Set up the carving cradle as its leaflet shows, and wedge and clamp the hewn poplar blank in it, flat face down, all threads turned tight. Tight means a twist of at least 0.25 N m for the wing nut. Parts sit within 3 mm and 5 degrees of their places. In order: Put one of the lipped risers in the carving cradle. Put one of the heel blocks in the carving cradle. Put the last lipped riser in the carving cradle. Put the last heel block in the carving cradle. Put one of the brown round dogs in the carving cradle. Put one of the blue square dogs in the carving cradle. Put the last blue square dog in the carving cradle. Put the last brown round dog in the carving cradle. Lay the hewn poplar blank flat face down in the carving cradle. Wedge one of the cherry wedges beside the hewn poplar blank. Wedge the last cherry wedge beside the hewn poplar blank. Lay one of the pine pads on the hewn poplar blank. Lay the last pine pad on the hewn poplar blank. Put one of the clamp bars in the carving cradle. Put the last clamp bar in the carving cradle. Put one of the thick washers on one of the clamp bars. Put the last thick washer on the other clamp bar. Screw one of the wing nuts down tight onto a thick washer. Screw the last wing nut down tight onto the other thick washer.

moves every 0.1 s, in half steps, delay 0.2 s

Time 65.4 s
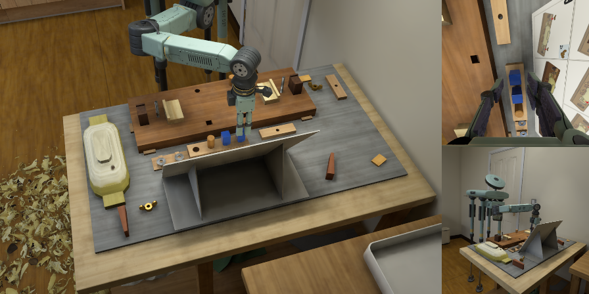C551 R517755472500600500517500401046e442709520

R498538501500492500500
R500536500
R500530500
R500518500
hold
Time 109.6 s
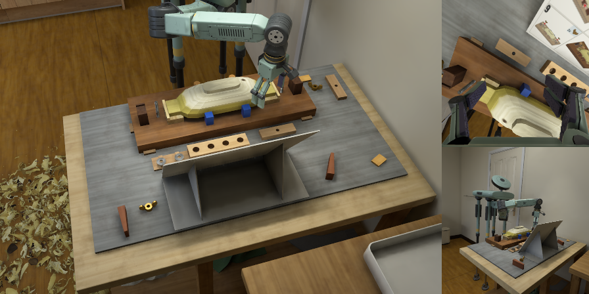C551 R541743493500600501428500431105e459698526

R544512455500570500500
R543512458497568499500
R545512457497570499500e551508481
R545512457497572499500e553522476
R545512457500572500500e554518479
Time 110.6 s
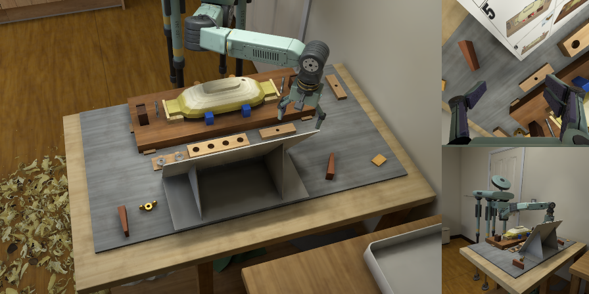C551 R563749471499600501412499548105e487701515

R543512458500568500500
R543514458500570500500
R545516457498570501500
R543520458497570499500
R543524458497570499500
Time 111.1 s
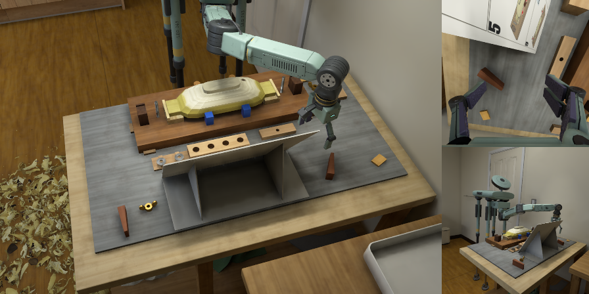C551 R575753459500600501459499591105e504704514

R536532463498558501500
R530536472498544501500
R517528484498526501500
R506514493
R501504497
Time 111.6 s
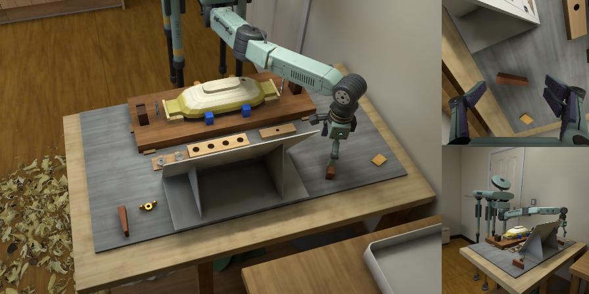C551 R585760450500600501513499599105e524711515

hold
hold
hold
R500500500
hold
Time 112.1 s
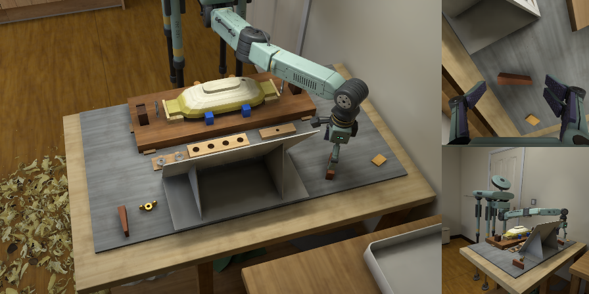C551 R585762449500600500517500599105e526712515

hold
R498520501
R496538500
R496550500499498498500
R498552501
R500550500
R500542500
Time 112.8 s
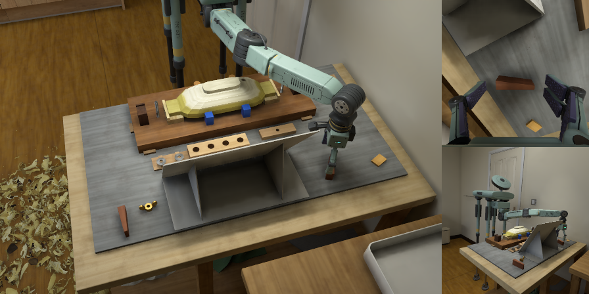C551 R585768449500600500516500599105e522714514

R500526500
hold
hold
R500500500500500500468
hold
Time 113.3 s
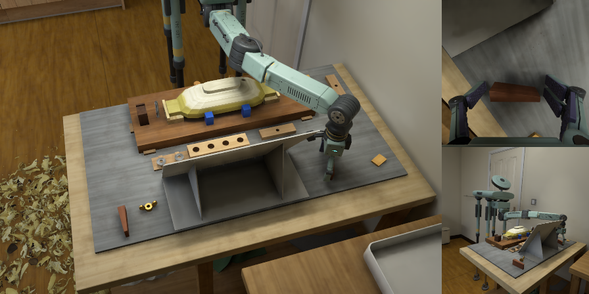C551 R585776449500600500516500599105e520718512

hold
hold
hold
hold
hold
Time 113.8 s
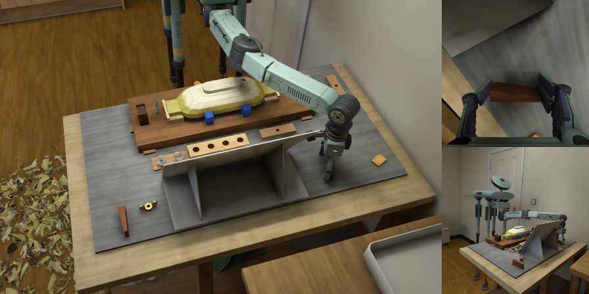C551 R585776449500600500516500599085e520718512

hold
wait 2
R506488508
R510476519500498500500
R508468535500490500500
R500470546500478500500
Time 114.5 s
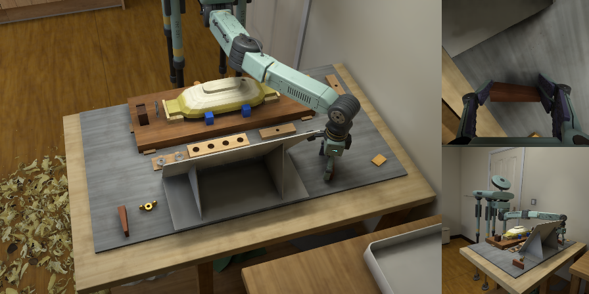C551 R585776449500600500516500599084e520717512

R477468549500458500500
R456464549503440501500
R439462545503430501500
R435464541503428501500
R431464538503428501500
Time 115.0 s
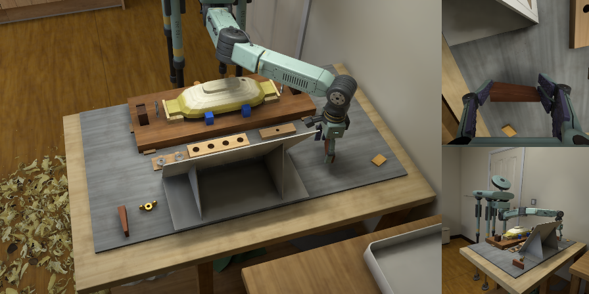C551 R582768460500600499488501599084e507709512

R433466537503428501500
R433466537502428499500
R435466536502428499500
R433466537503428501500
R435466536501430502500
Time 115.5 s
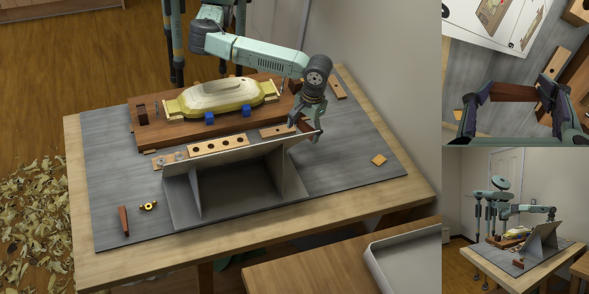C551 R565759470500600499431501573084e486703515

R433466537501428502500e432500520
R431466538503428501500e434506519
R435468536503428501500
R435468536503428501500
R439472535501430502500
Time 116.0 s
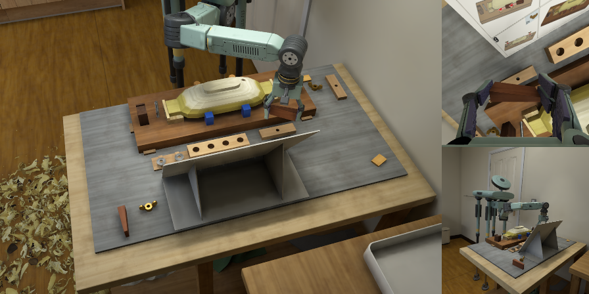C551 R548750480500600499402500517084e468702520

R440476534502428499500
R440478534502428499500
R442480533503428501500
R446484532501428502500e455508528
R449488533501428502500e456498534
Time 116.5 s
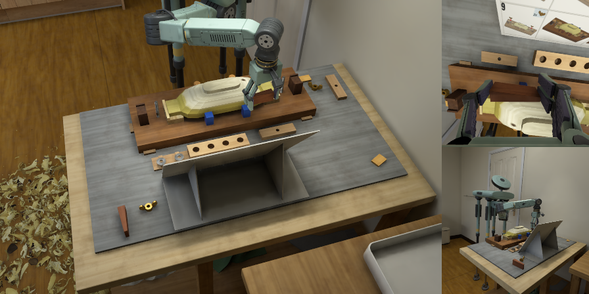C551 R532743489501600500411501454084e453704526

R449488533501428502500e456488540
R450488532500430500500e458494539
R452492531502430499500e460506534
R453494528503430501500e462500538
R453494528501430502500e464498539
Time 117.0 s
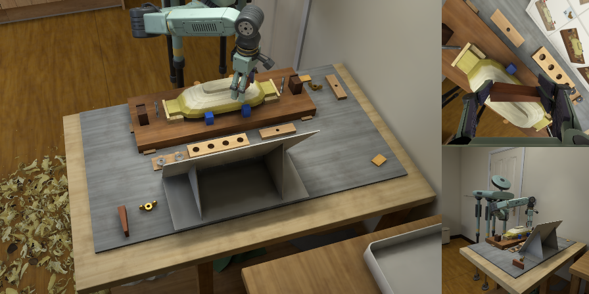C551 R519739498500600499457499410084e441704536

R452492531501430502500e463492546
R452494531500430500500e465490550
R452492531502428499500e464490554
R452492531502428499500e468492553
R452494531501428502500e469504546
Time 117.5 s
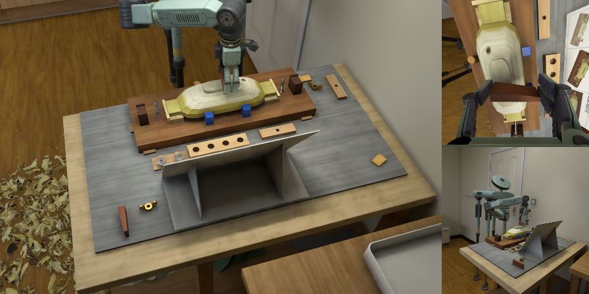C551 R506737506500600499519500402084e431704547

R454494530501430502500e472502547
R452494531501428502500e472500553
R452492529500428500500e475486565
R452494531500428500500e475492565
R452496531501428502500e477498560
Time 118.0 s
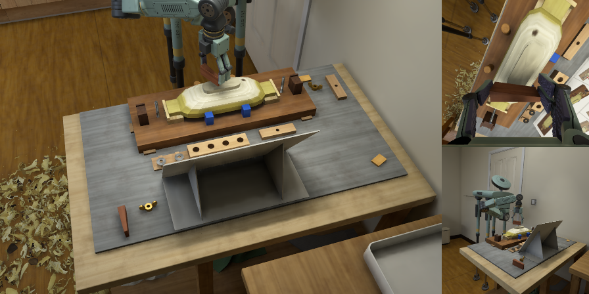C551 R495736513500600500569500428084e422704560

R454504530501428502500e478506557
R453516528503430501500e479500568
R454530530502430499500e478514566
R459550526500440500500e480520561
R469566520500454500500e480534545
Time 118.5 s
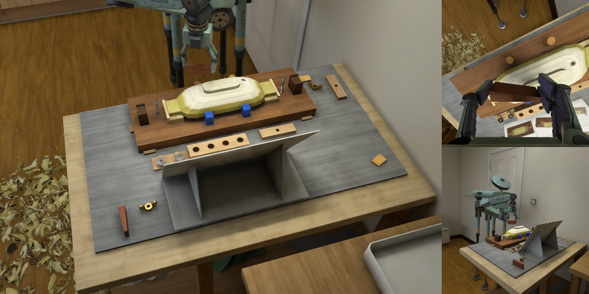C551 R482736522500600500600500490084e416704577

R479572513501470502500e483540527
R490566507500484500500e488540512
R496540502e493524505
R500516500
R500504500
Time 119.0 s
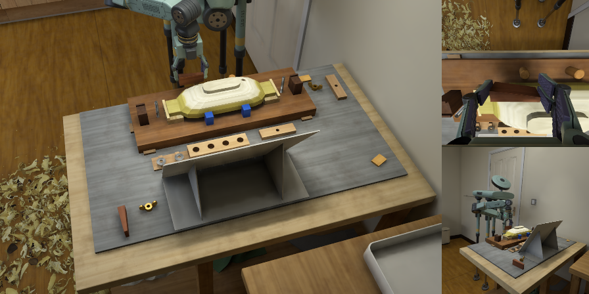C551 R475752526500600500596500527084e412713587

R500502500
hold
hold
hold
R498504501
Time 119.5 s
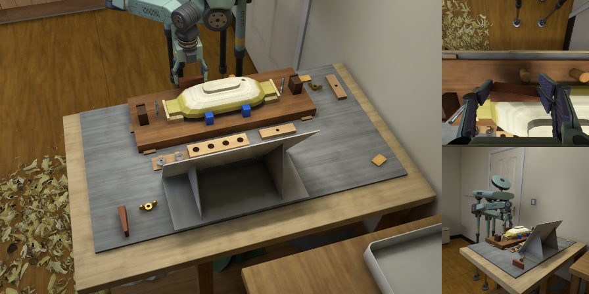C551 R475755527500600500596500527084e411714587

R496510502499500503500
R496514502
R498516501
R500522500
R500528500
R502532499
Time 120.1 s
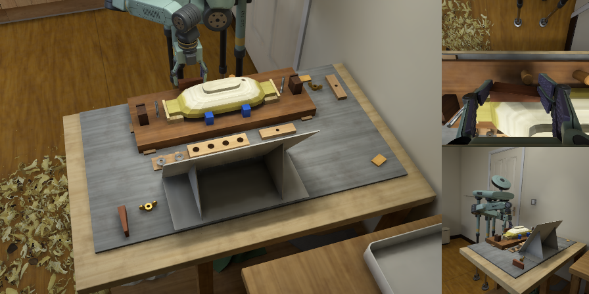C551 R474757527499600500596501527084e411715588

R502534499
R507528501
R515520505
R522510506
R524504505
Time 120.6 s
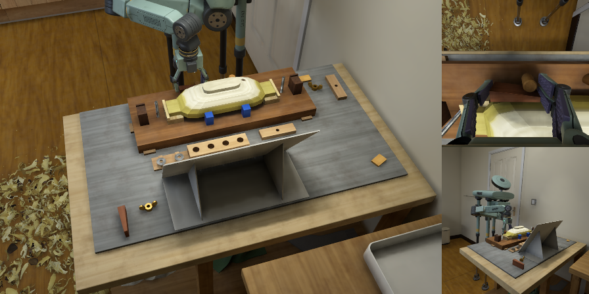C551 R475765527499600500596501527084e410719587

R521502504
R516502502
hold
hold
hold
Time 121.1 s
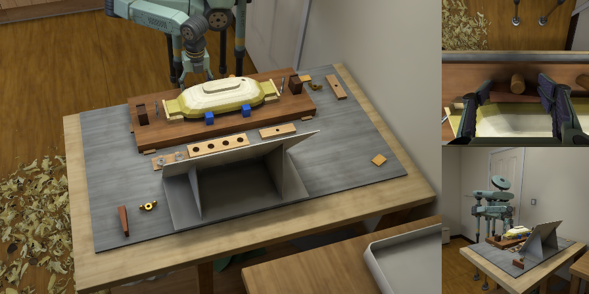C551 R480766528499600500596501527084e411718584

R500502500500500500510
R500502500500500500509
hold
hold
hold
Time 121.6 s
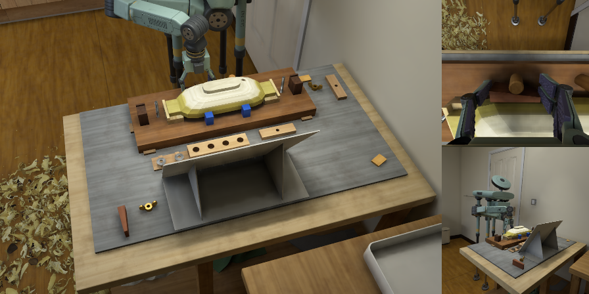C551 R480767528500600500596500527091e411719584

hold
R500492500
R500480500
R500462500
R500444500e507468501
R500434500e510460502
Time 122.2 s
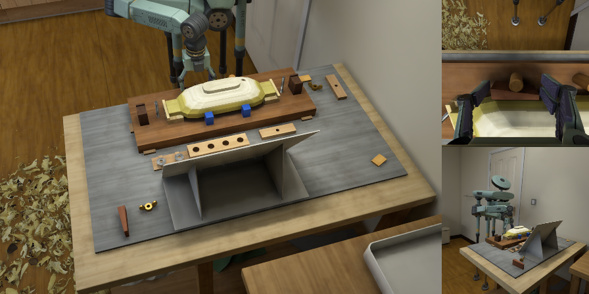C551 R480765528500600500596501527093e411718584

R500432500
R500442500
R500458500
R500474500
hold
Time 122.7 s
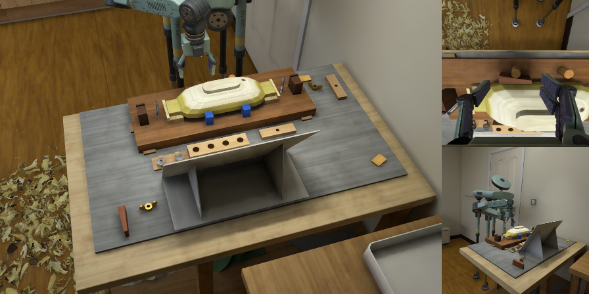C551 R480748528499600499596501527093e413710584

hold
hold
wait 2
B501496500
B502490500
B503484500
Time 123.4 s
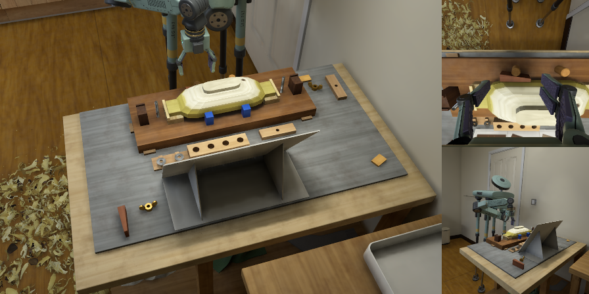C551 R480746528499600500596501527093e413708584

B504477500
B505471500
B506467500
B507463500
B507460500
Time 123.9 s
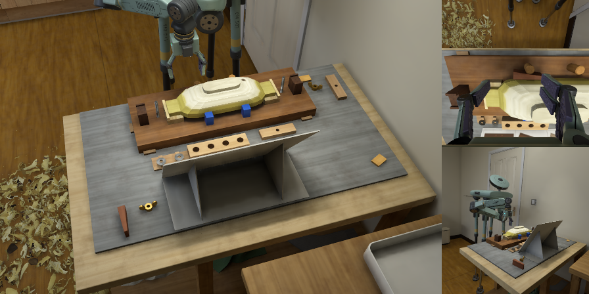C551 R472746524499600500596501527093e405708579

B507458500
B508457500
B508458500
B507460501
B506463501
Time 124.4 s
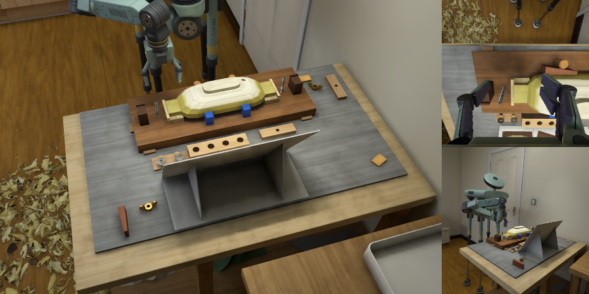C551 R451746514500600500596501527093e386708570

B506466500
B506471500
B505476500
B503482500
B501489500
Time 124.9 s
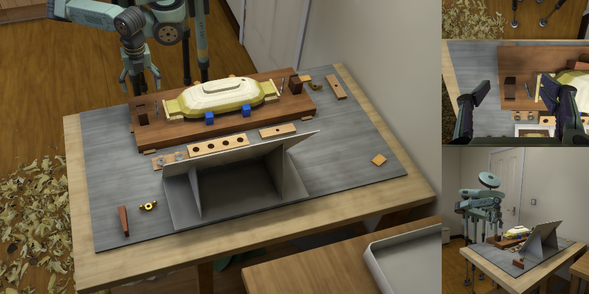C551 R435746506500600500596501527093e369709562

hold
hold
hold
hold
hold
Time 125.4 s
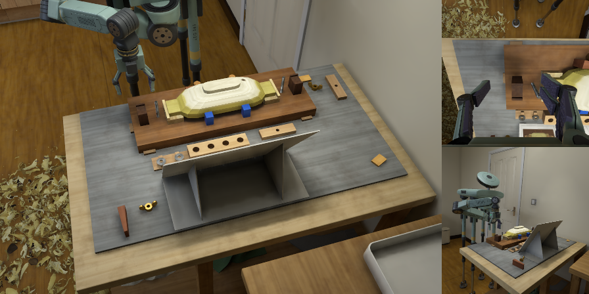C551 R431746504499600500596501527093e364709560

R500490485500506500500
R501482467500514500512
R503486436500526500500
R504498407500538500500
R505510389500544500500e533466434
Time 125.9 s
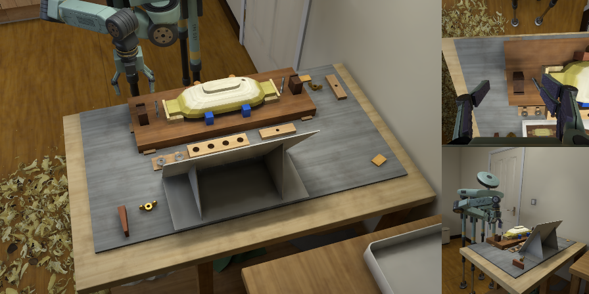C551 R431744500499600500598501521097e365707558

R505516383500546500500e536470431
R505520378498550501500
R505522378498550501500
R505522378496550500500
R505520383496548500500e541524417
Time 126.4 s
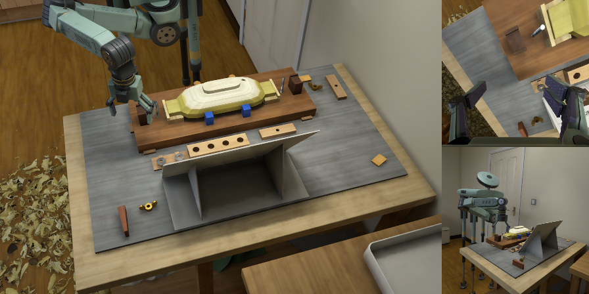C551 R432747470499600501598501480105e374699540

R505520383498548501500e544534414
R506524380498548501500
R506522380496548502500
R505522378496548502500
R506522380497548499500
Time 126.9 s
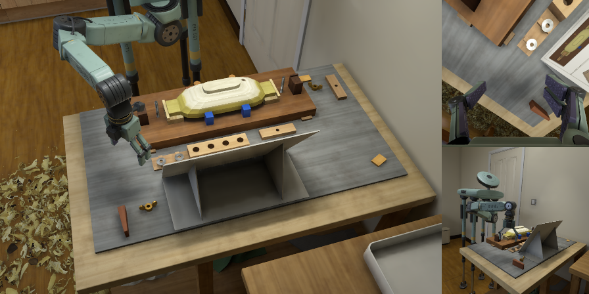C551 R434752440500600502580501441105e386704518

R505526378497550499500
R504528387496546502500
R505532400496540502500
R504538422496532502500
R502540447496522502500
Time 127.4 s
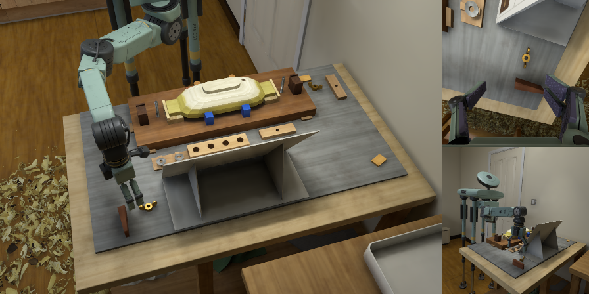C551 R435757413501600502552501415105e409710497

R501530471
R499516487498504501500
hold
hold
R502502499
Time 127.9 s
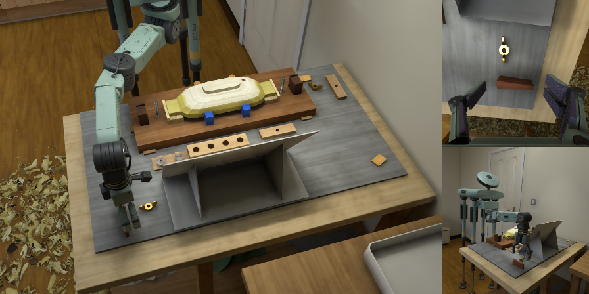C551 R435765400500600501536501407105e425717489

hold
hold
hold
R497514499
R496528500
R496540500
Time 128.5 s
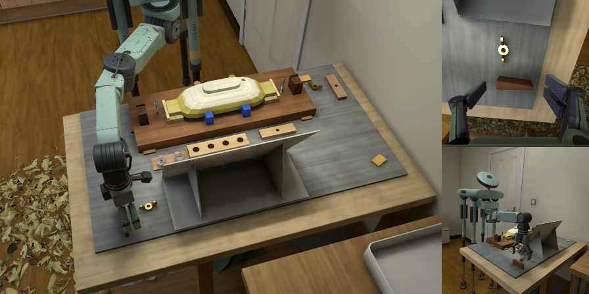C551 R435765400500600500537500407105e425717489

R497540499
R500536500498500501500
R500532500
R500518500
hold
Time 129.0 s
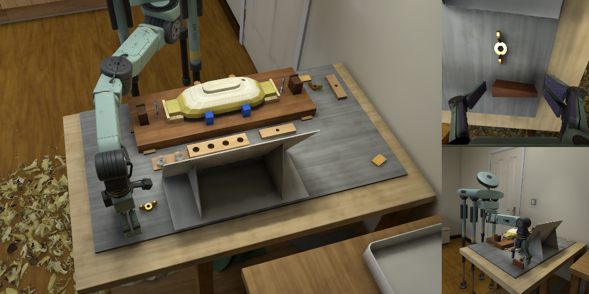C551 R435774400500600500537500407105e422721489

hold
R499498498500500500468
hold
R500500500
hold
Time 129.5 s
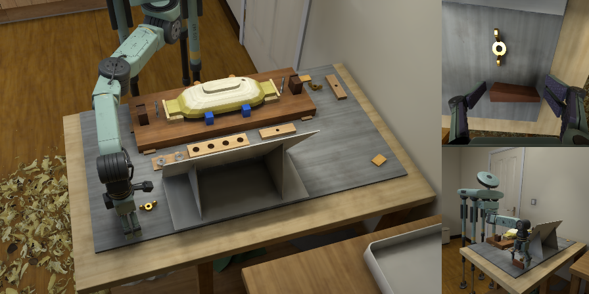C551 R435776400500600500536500407105e421722489

hold
hold
hold
hold
hold
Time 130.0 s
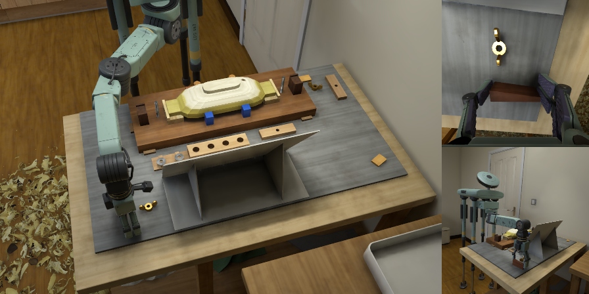C551 R435776400500600500536500407084e421722489

hold
R501490508500496500500
R502478521500490500500
R502464547500476500500e438462533
R504458572502462499500e420452547
R506450591502452499500
R508446601504448498500
